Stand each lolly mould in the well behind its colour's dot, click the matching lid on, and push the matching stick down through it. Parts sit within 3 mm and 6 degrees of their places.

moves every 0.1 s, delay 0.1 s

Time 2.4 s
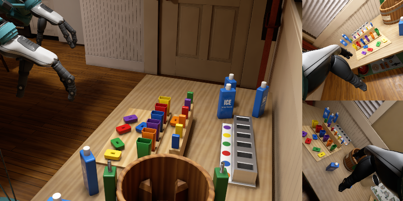C529 R442576400500600500600500500096t515488623i521606624m504606625e373564355 L419579498500600500400500500096t515512623i521394624m504394625e369564558

hold
B502502501
B508507505
B515515510
B522522514
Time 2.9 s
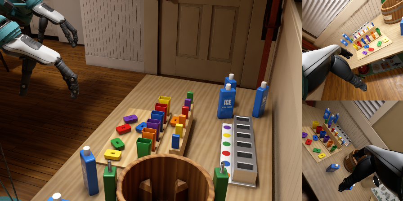C529 R444576403500600500600500501096t515488623i521606624m504606625e375564356 L420579500500600500400500499096t515512623i521394624m504394625e369564559

B529529518
B535534522
B539539525
B543543527
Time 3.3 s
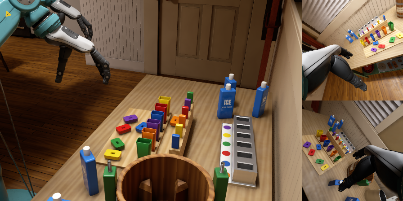C529 R461576424500600500600500507096t515488623i521606624m504606625e392564372 L431579520500600500400500493096t515512623i521394624m504394625e376564574

B545545528
B546546529
B546546529
B545545529
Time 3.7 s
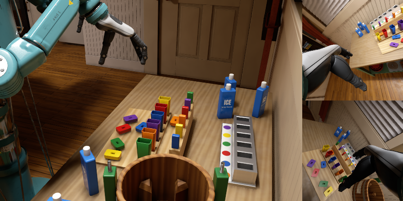C529 R483576458500600500599500516096t515488623i521606624m504606625e419564398 L445579551500600500401500484096t515512623i521394624m504394625e385564599

B542543527
B539539525
B535535522
B529529519
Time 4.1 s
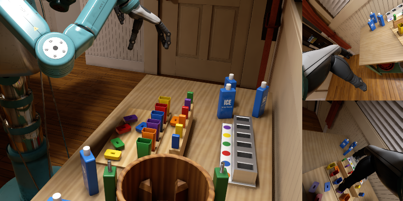C529 R500576490500600500597500524096t515488623i521606624m504606625e442564427 L455579580500600500403500476096t515512623i521394624m504394625e391564623

B523523515
B516516510
B509508505
hold
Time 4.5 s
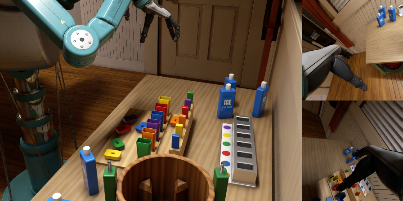C529 R508576507500600500596500528096t515488623i521606624m504606625e454564443 L459579595500600500404500472096t515512623i521394624m504394625e393564637

hold
hold
hold
hold
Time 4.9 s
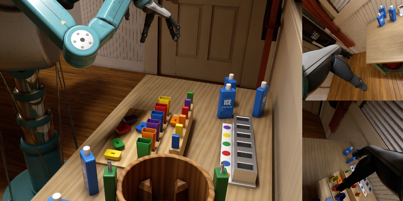C529 R508576506500600500596500528096t515488623i521606624m504606625e454564444 L459579594500600500404500472096t515512623i521394624m504394625e394564638

hold
hold
hold
hold
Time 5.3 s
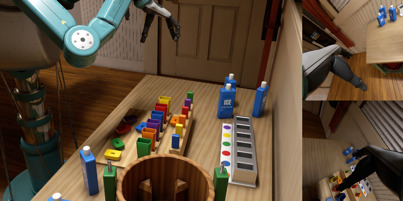C529 R508576507500600500596500528096t515488623i521606624m504606625e454564444 L459579594500600500404500472096t515512623i521394624m504394625e394564638

R500499500e502503501 L500499500e503503500
Re504505501 Le506505500
Re506506502 Le507507500
Re506506502 Le508508500
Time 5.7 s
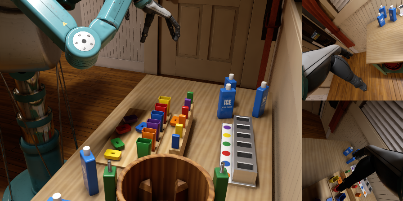C529 R508576507500600500596500528096t515488623i521606624m504606625e455565444 L459579594500600500404500472096t515512623i521394624m504394625e395566638

Re507508503 Le510509500
Re509509503 Le512510500
Re510510504 Le514512499
R500499500e511511505 Le516508502
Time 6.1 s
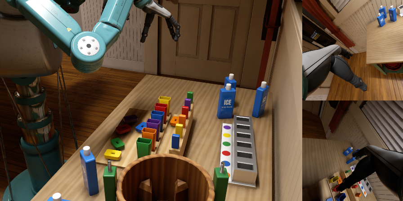C529 R508576507500600500596500528096t515488623i521606624m504606625e458568445 L459579594500600500404500472096t515512623i521394624m504394625e399569638

Re512511505 L500499500e517499510
R500499500e513512506 Le517490517
Re514512506 Le517486518
Re514512507 Le516487516
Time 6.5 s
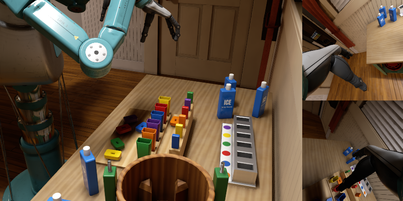C529 R508576507500600500596500528096t515488623i521606624m504606625e463573447 L459579594500600500404500472096t515512623i521394624m504394625e406570642

Re514510506 Le514488514
Re515504500 Le513488512
Re516497492 Le512489510
Re516493488 Le511491509
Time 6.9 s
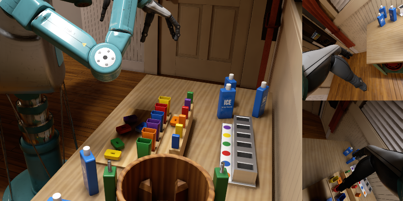C529 R508576507500600500596500528096t515488623i521606624m504606625e469577449 L459579594500600500404500472096t515512623i521394624m504394625e412564648

Re515492489 Le511493507
Re514494491 Le511495506
Re513495493 Le510496505
R500500500e512496494 Le509496504
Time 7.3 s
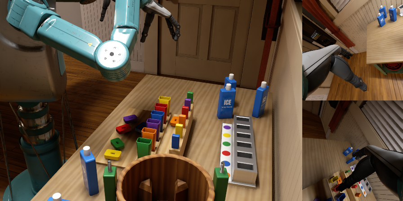C529 R508576507500600500596500528096t515488623i521606624m504606625e476574445 L459579594500600500404500472096t515512623i521394624m504394625e417561651

Re511496495 L500500500e509497504
Re511498497 Le509499503
Re510499498 Le509500502
R500500500e509500499 Le508500501
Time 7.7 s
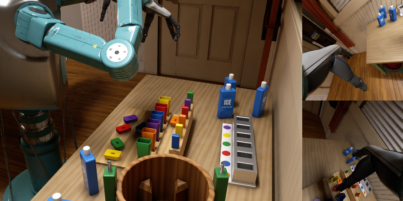C529 R508576507500600500596500528096t515488623i521606624m504606625e481573443 L459579594500600500404500472096t515512623i521394624m504394625e420560653

Re507500499 L500501500e506500501
R500501500e505499498 Le504500501
Re504499498 Le503499501
hold
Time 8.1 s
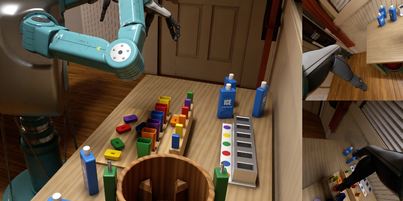C529 R508576507500600500596500528096t515488623i521606624m504606625e484572442 L459579594500600500404500472096t515512623i521394624m504394625e423560653

Re502500500 Le502500500
hold
hold
hold
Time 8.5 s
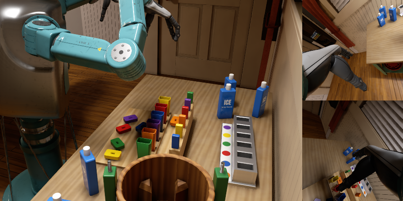C529 R508576507500600500596500528096t515488623i521606624m504606625e485572442 L459579594500600500404500472096t515512623i521394624m504394625e424560653

hold
hold
hold
Ri499500500m500495500
Ri497500500m500471496
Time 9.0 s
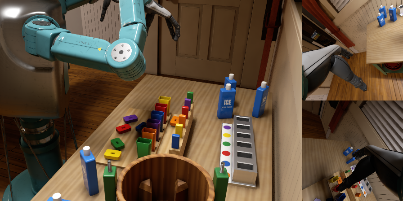C529 R508576507500600500596500528096t515488623i521606624m504606625e485572442 L459579594500600500404500472096t515512623i521394624m504394625e424560653

Ri495500500m501446477
Ri495500500m502447460
Rm502468455
Rm501489470
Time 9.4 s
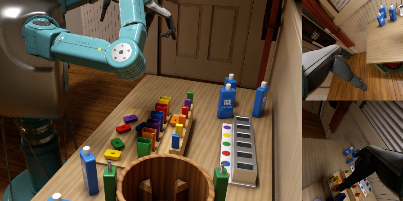C529 R508576507500600500596500528074t515488623i516605624m505549596e485572442 L459579594500600500404500472096t515512623i521394624m504394625e424560653

hold
Rm500499496
hold
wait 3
R499506489501503500500t500503501i500491502e493499485
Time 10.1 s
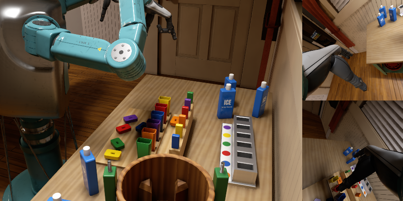C529 R508576507500600500596500528072t515488623i515605624m506544574e485572442 L459579594500600500404500472096t515512623i521394624m504394625e424560653

R498511476502506500500t500509502i500486502e482498466
R496517463503509501500t500511501i500484501e471500454
R494521455505511501500t500511501i500488500e459502448
R494524451505512501500t500510500i500490500
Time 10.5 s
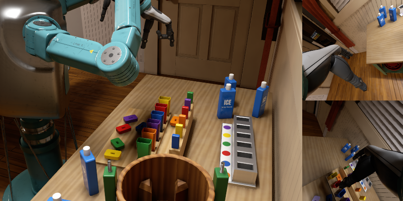C529 R507580498500600503598500520057t515495625i515592626m506544574e478572430 L459579594500600500404500472096t515512623i521394624m504394625e424560653

R495525449505512501500t500510500i500495500
R495525450505512501500t500510500i500496500
R495525450504512500500t500502500i500496500
R495526451504512500500t500510500i501485499m500500497
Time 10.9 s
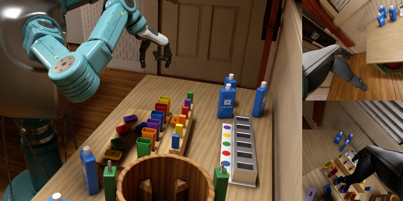C529 R505591477500599510600500502041t515508625i515583626m506544574e453570408 L459579594500600500404500472096t515512623i521394624m504394625e424560654

R495528452505511499500t500502500i499500500m501500500
R495530453505511499500i500504500m500500501e443468495
R495532455504511499500t500499499
R497535462503510499500i500503500
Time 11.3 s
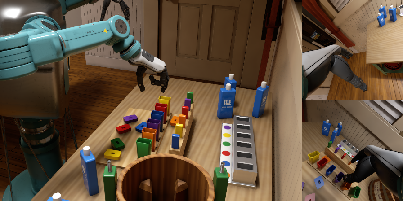C529 R503603456502599517599500485034t515512625i515579626m507543574e424553401 L459579594500600500404500472096t515512623i521394624m504394625e424560653

R497536471503507499500
R498529484
R499520494500502500500
R500512499
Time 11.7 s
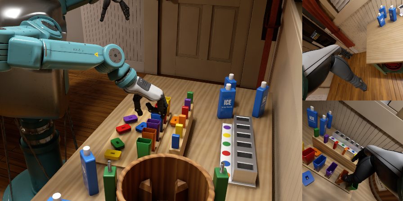C529 R502617444505598521597500476036t515512624i515582626m506544575e417550401 L459579594500600500404500472096t515512623i521394624m504394625e424560653

R501506500
R501502500
hold
hold
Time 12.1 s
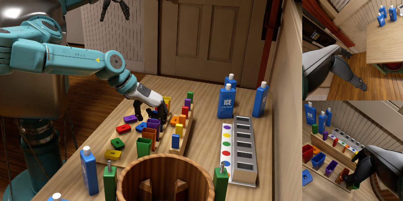C529 R502621443505598520597500474036t515512624i515582626m506544575e418551401 L459579594500600500404500472096t515512623i521394624m504394625e424560653

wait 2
R498509500504500499500
R496519499508501498500
R496525498507501498500
R498525499505501498500
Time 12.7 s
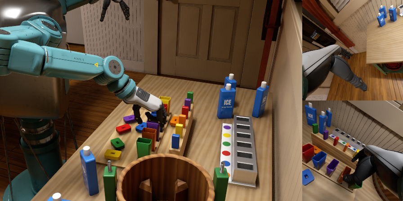C529 R501625444507596525597500474036t515512624i515582626m506544575e417551401 L459579594500600500404500472096t515512623i521394624m504394625e424560653

R499522500
R499516500501500500500
R500508500
R500503500
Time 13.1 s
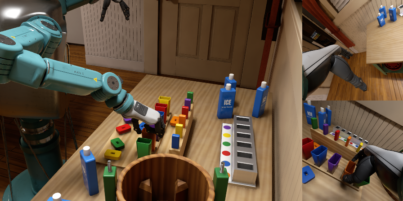C529 R501634444508595530596500473036t515512624i515582626m506544575e419555400 L459579594500600500404500472096t515512623i521394624m504394625e424560653

hold
hold
Rt500504501i500497500
Rt500506501i500495500
Rt500505500i500495500
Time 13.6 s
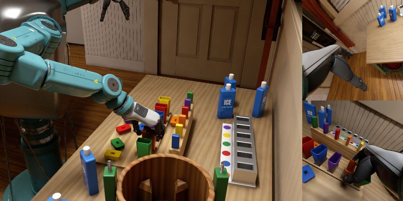C529 R501635444508595530596500473035t515513624i515581626m506544575e419555400 L459579594500600500404500472096t515512623i521394624m504394625e424560653

Rt500504500i500495500
Rt500504500i500495500
Ri500494500
Rt500504500i500494500
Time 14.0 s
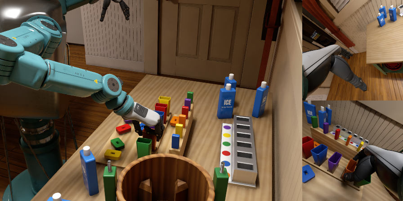C529 R501635444508595530596500473026t516518625i515575626m506544575e419555400 L459579594500600500404500472096t515512623i521394624m504394625e424560653

Ri500496499
Rt500509498i501492498m500500497
Rt501515497i502487497
R500498500t501515497i502486497m500500497
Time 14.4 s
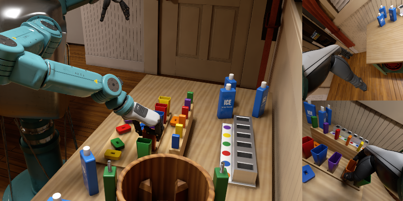C529 R501635444508595530596500473024t516519625i515573625m506544574e419555400 L459579594500600500404500472096t515512623i521394624m504394625e424560653

R500488500t501515497i502485497m500500497
R501476499i501485497m500500497
R506463494m500500497e488484503
R511455488m500500497e488483504
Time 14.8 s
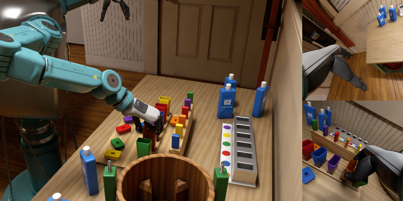C529 R501630443508595530596500473023t516520624i516572625m506544570e417552400 L459579594500600500404500472096t515512623i521394624m504394625e424560653

R520455483e497484504
R528459480m500500497e507492502
R535465480500499500500
R540470480m500500497
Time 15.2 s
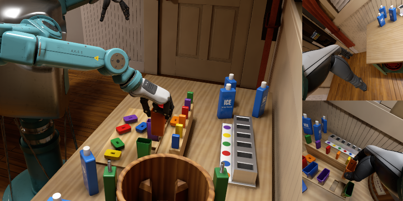C529 R509611437508595530596500473023t516520624i515572625m506544567e416547402 L459579594500600500404500472096t515512623i521394624m504394625e424560653

R545476480
R548482480
R550488481500499499500m500501499
R552493482
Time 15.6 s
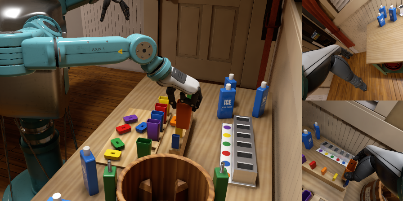C529 R528600428507595530597501474023t516520624i515572625m506544564e430555401 L459579594500600500404500472096t515512623i521394624m504394625e424560653

R553499483
R553504483
R552510483
R549515484
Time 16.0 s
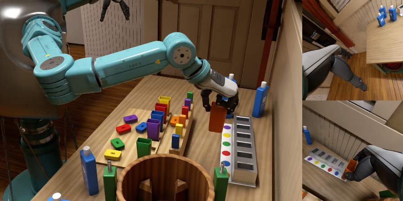C529 R550599420507595531597501476023t516520624i515572625m506545563e452572408 L459579594500600500404500472096t515512623i521394624m504394625e424560653

R541521486498500499500
R533525487498500499500
R521524490
R510519495
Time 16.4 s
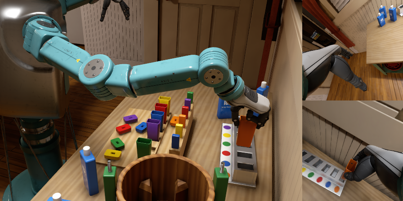C529 R567607415507595532597501477023t516520624i515572625m506545563e473576424 L459579594500600500404500472096t515512623i521394624m504394625e424560653

R503511496
R501506498
hold
hold
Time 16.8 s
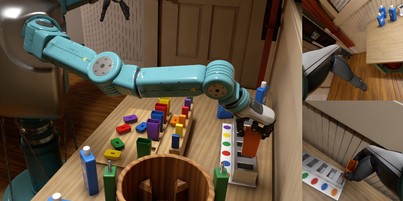C529 R570613413508595531597500476023t516520624i515572625m506545563e475577427 L459579594500600500404500472096t515512623i521394624m504394625e424560653

hold
hold
hold
R500510501
R499519502499500500500
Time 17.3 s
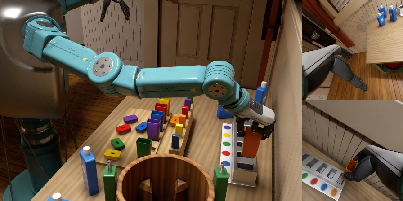C529 R570614413508595530597499476023t516520624i515572625m506545563e475577427 L459579594500600500404500472096t515512623i521394624m504394625e424560653

R499523502
R499521501
R499517500
R499513500
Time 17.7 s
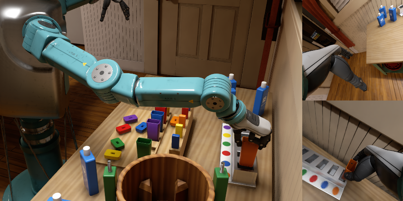C529 R569623414508595529597499476023t516520624i515572625m506545563e474581427 L459579594500600500404500472096t515512623i521394624m504394625e424560653

R500514500
R500518500
R500520500
R500519500
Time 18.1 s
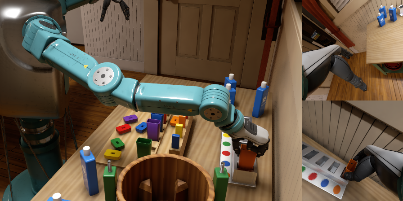C529 R569630414508595529597499476023t516520624i515572625m506545563e474584428 L459579594500600500404500472096t515512623i521394624m504394625e424560653

R500515500
R500510500
R500505500
R500502500499500500500
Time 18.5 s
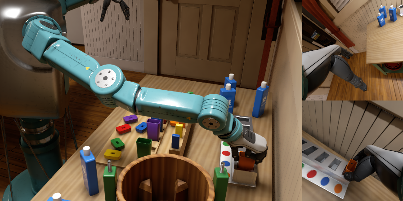C529 R569635414508595530597499476023t516520624i515572625m506545563e475586429 L459579594500600500404500472096t515512623i521394624m504394625e424560653

hold
R500502499
R500502499500500500500t499515497
hold
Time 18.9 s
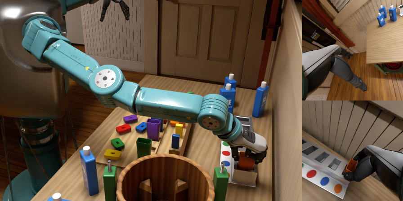C529 R569635414508595529597499476023t516520624i515572625m506545563e474586429 L459579594500600500404500472096t515512623i521394624m504394625e424560653

Rt499511498i501489498
Rt500504500i501496500
R500500499t500499500i500501500
Rt500499500i500501500
R500499500t500499500i500502500
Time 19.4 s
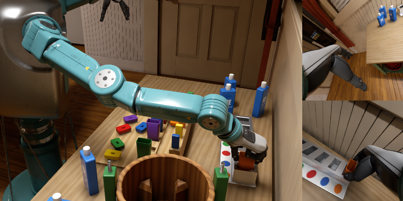C529 R569635414508595529597499476025t516519625i515573626m506545563e474586429 L459579594500600500404500472096t515512623i521394624m504394625e424560653

R500489500t500498500i500502500
R499478500t500495500i500506500m500500502e495491491
R497468502t500494500i500507500m500499506e492488486 L500500500
R494463506499500501500m500500506
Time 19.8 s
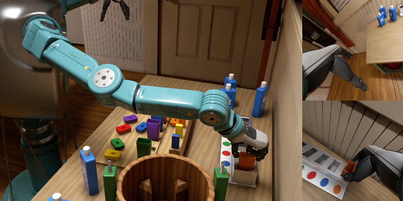C529 R569630414508595529597499476029t516516625i515576625m506545563e473585427 L459579594500600500404500472096t515512623i521394624m504394625e424560653

R487465514497500501500t499498500m500500506
R478469522495500501500m500500505
R470475528493500502500m500499505
R466480533492500503500
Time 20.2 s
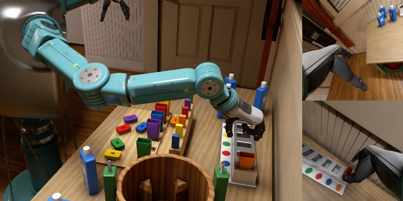C529 R564616419508597524597498476036t515512625i515581625m506544571e465581418 L459579594500600500404500472096t515512623i521394624m504394625e424560653

R464485536492500503500
R463488537492500503500
R462492538492500503500
R462495538492500503500
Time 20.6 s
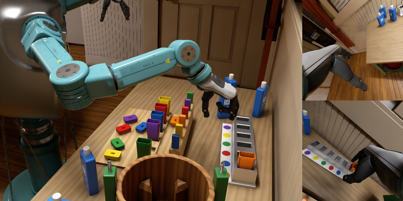C529 R548609434505599512597498475036t515512625i515581625m506543574e455575410 L459579594500600500404500472096t515512623i521394624m504394625e424560653

R462498537492500504500
R462501537491500504500
R462504538491501503500
R463506538492501503500
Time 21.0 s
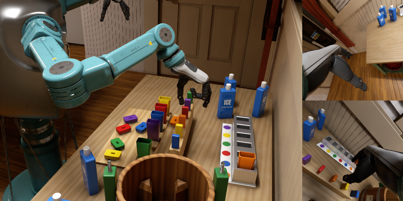C529 R532608449501600498597499475036t515512625i515581625m506543574e453574408 L459579594500600500404500472096t515512623i521394624m504394625e424560653

R463510537492500504500e519514514
R464515536491500504500e522516516
R469521531492500503500
R476525525494500502500
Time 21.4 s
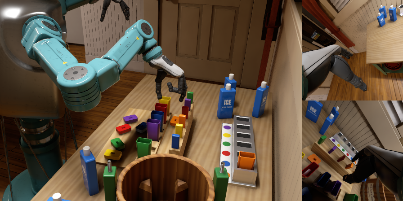C529 R515612464497599486597499474036t515512625i515581625m506543574e460579413 L459579594500600500404500472096t515512623i521394624m504394625e424560653

R485524516497500502500
R493519507
R498512502499500501500
R500507501
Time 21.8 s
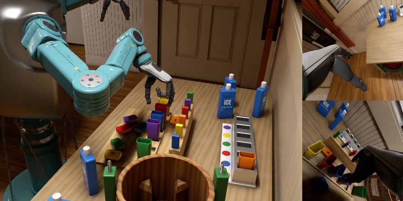C529 R508621471495598480597500474036t515512625i515581625m506543574e464586418 L459579594500600500404500472096t515512623i521394624m504394625e424560653

hold
R500501500
hold
hold
